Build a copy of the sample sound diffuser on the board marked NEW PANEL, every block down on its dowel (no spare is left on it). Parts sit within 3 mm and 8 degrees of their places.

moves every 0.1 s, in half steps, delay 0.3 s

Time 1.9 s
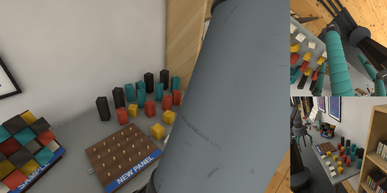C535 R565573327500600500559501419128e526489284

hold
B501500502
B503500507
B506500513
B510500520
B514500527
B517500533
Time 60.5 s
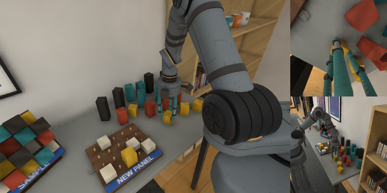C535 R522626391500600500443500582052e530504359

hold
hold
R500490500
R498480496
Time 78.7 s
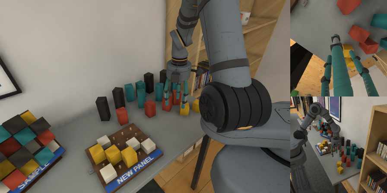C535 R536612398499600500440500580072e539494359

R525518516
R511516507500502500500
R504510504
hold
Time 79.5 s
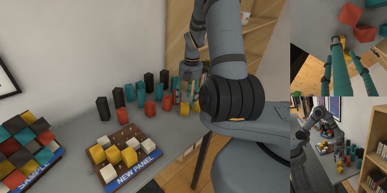C535 R547616405500600500443500582072e546498367

R498532498
R500536498
R500532500
R500528500
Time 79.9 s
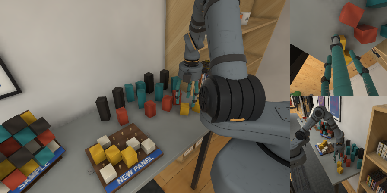C535 R547620405500600500443500582072e545500369

R500522500
R500512500
hold
hold
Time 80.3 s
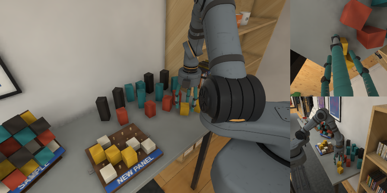C535 R547626405500600500443500582072e546504372

R500500500500500500460
R500500500
hold
hold
hold
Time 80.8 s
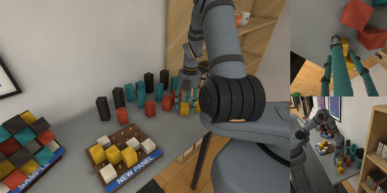C535 R547626405500600500443500582068e546504372

hold
hold
hold
hold
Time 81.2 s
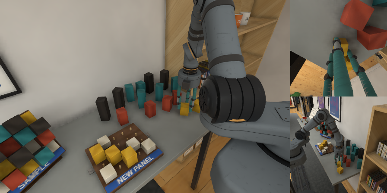C535 R547626405500600500443500582052e546504372

hold
hold
hold
R500488500
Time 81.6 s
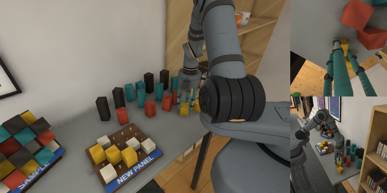C535 R547626405500600500443500582051e546504372

R498474498
R492454497500502500500
R485440493500504500500
R471432488500508500500
R457432481498514500500
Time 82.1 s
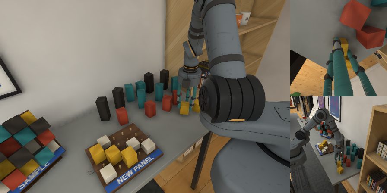C535 R547622405500600500443500582051e545500369

R438442472498520498500
R421452465500524500500
R409466460500528500500e456492445
R403478457498530500500
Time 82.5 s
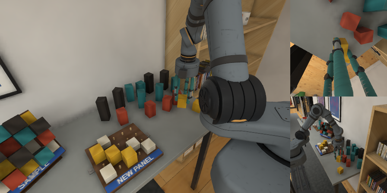C535 R539608402500600500450499587051e540492358

R399490455498530500500
R399496457500530502500
R399500457500530502500
R399502455500532502500
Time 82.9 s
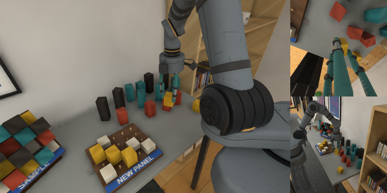C535 R519601393501600500470500595051e530491348

R401510455500530502500
R403518457500530502500
R413530462500526502500
R428540469500522502500
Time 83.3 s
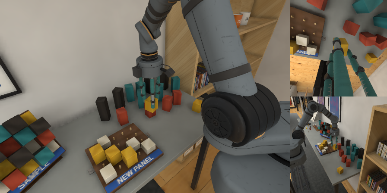C535 R497601384501600500493500600051e519494342

R450548479500516502500
R469550486500510502500
R485542493e484528501
R496528498
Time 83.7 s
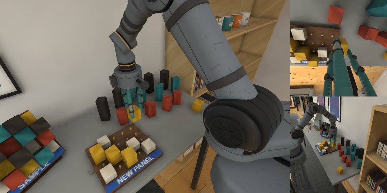C535 R479609376501600499512501599051e508501341

R500514500502500502500
hold
hold
hold
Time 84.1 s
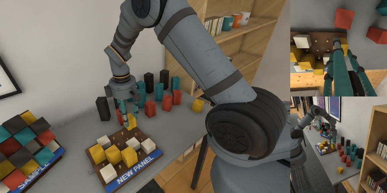C535 R476617375500600499515501599051e506505341

R500506502500498500500
R500512502500496500500
R500518500
R500520498
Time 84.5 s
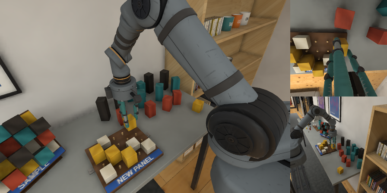C535 R476617375500600500514500599051e506505341

R500520498
R500516500
R500510502
hold
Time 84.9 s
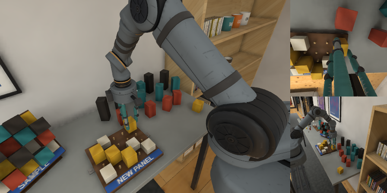C535 R476621375500600500513500599051e504508343

hold
R500504500500500500521
hold
R500502500
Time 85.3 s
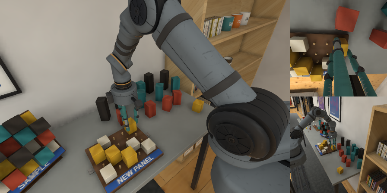C535 R476622375500600500513500599051e504508343

hold
hold
hold
hold
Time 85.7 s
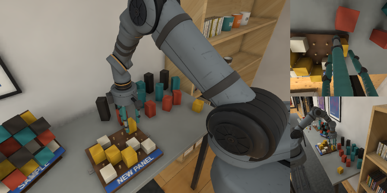C535 R476623375500600500513500599072e504508343

hold
R500490500
R500478500
R498466502
R496458506500502500500
R487458519500506500500
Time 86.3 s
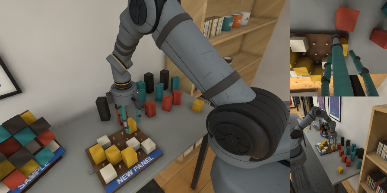C535 R476621375500600500513500599072e505507342

R476464534500510500500
R465472552500514498500
R458476563500516500500
R462486557500514500500
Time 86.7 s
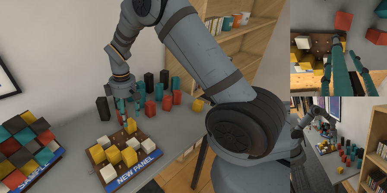C535 R474612378499600500516500599072e506504343

R471496544500512500500
R482506525500508502500
R493512513
R496510504
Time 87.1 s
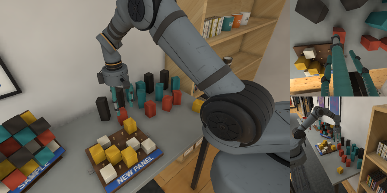C535 R466608390501600500526500596072e502510352

R500504502
hold
hold
R498516498
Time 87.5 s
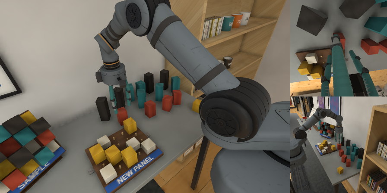C535 R464610392500600500529500596072e501512353

R498532498
R498536498
R500532500
R500526500
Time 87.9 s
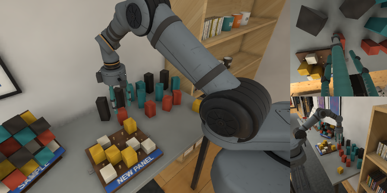C535 R465612392500600500529500596072e500513354

R500520500
R500512500
R500504500
hold
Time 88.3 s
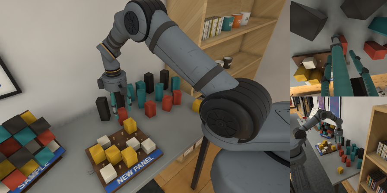C535 R464619392500600500529500596072e499516355

R500498500500500500460
R500500500
hold
hold
hold
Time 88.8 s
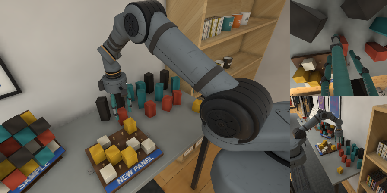C535 R464620392500600500529500596071e499516355

hold
hold
hold
hold
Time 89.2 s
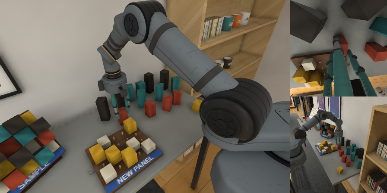C535 R464620392500600500529500596052e499516355

hold
hold
hold
R500490500
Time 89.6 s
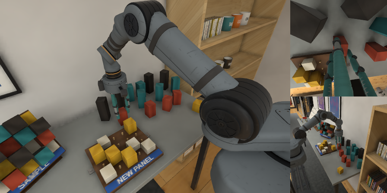C535 R464620392500600500529500596051e499516355

R500476500
R500454498
R501438492e513470481
R503426480e514464471
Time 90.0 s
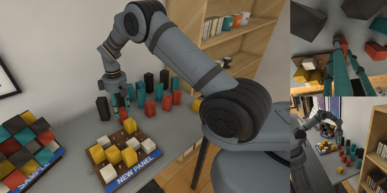C535 R464618392500600500529500596051e499515354

R504424466500498498500
R505432452500496498500
R506444435
R508462417498496498500
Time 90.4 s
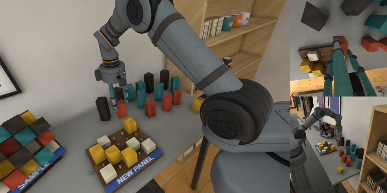C535 R465602388499600500528500596051e503507348

R509474403498494498500
R509488395500492498500
R509500391500492498500
R510508389500494498500
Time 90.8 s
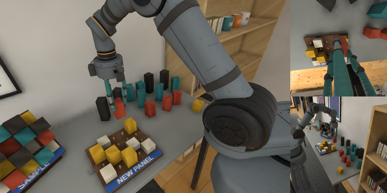C535 R466593371499600500525500597051e507497335

R511510393498494498500
R509510395498492500500
R509510403500494500500
R509512419500496500500
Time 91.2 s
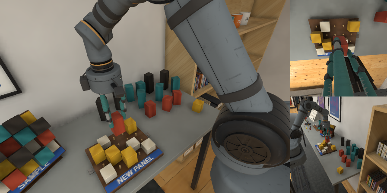C535 R468594347500600500519500598052e510492318

R506516439498496498500
R504518466
R501518486e495510490
R500510496
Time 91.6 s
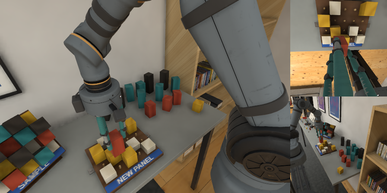C535 R469597329500600501516500599052e512490307

hold
hold
hold
R500506498500500502500
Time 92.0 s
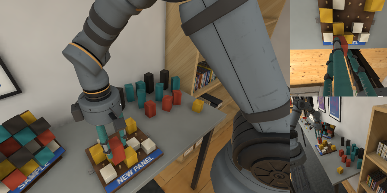C535 R469600327500600500515500599052e511492306

R502514496
R502518496500502502500
R500520500
R500526502
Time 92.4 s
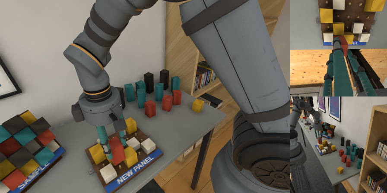C535 R469601327499600500515500599052e511492306

R500530504
R500528502
R502524500
R500520500
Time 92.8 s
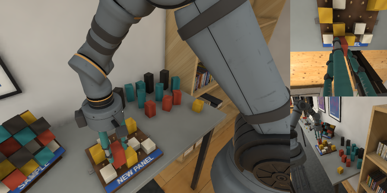C535 R469607328499600500516500599052e509494307

R498518500
R498518500
R500520500
R500520500
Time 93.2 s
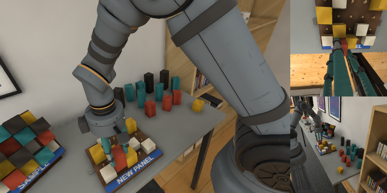C535 R469612328499600500516500599052e507496308

R500518500
R500512500
hold
hold
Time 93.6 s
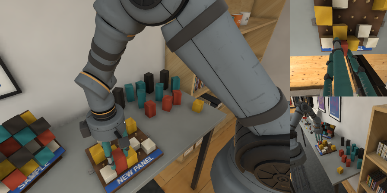C535 R469616328499600500516500599052e504499310

R500504500500500500520
hold
R500502500
hold
hold
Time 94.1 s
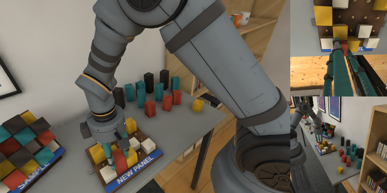C535 R469617328499600500516500599056e504499310

hold
hold
hold
R500490500
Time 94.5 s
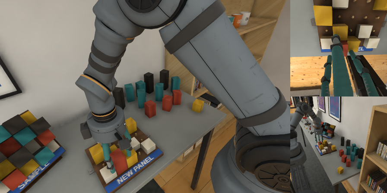C535 R469617328499600500516500599072e504499310

R500478502
R500464504
R503454508
R509456521
R517466539
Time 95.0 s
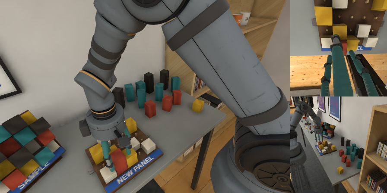C535 R469612328499600500516500599072e506496309

R525478566
R530488586
R537498596500502498500
R539502600
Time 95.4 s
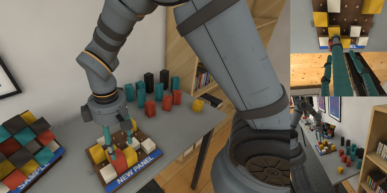C535 R473604336499600500516500599072e511492312

R541504601
R539504604500502500500e512512563
R539504604
R541506601
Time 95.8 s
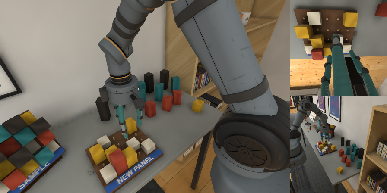C535 R482604358499600500517500599072e514493326

R539506604
R539504604
R539504600502502500500
R536506592
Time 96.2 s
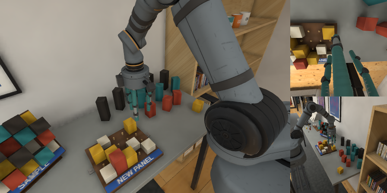C535 R491605380499600499518501598072e517496342

R529510574
R522514555
R512516531
R503516514
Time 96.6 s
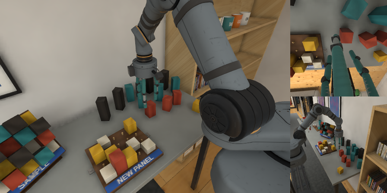C535 R499607400499600499518501598072e520500356

R500510504
hold
R500500500
hold
